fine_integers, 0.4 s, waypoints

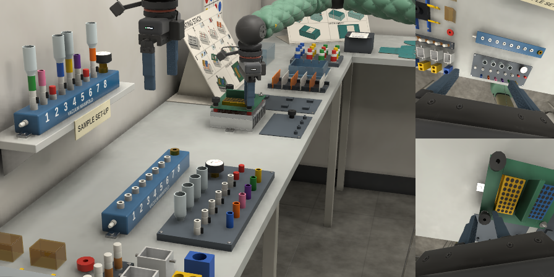R 682 -112 92, 0 0 -100, 42 -91 0, 34. L 693 556 329, 0 0 -100, 0 -100 0, 110. Base. Camera 195 1803 678, 29 -90 -34, -95 -31 0
68161,-11188,9195,-30669,-6743,19,3424,69273,55615,32859,31402,0,-16,11000,0,0,0

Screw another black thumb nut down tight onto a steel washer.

68107,-11170,9200,-29420,-10982,44,1524,69283,55607,32857,31412,2,-1,11000,-1,-1,0
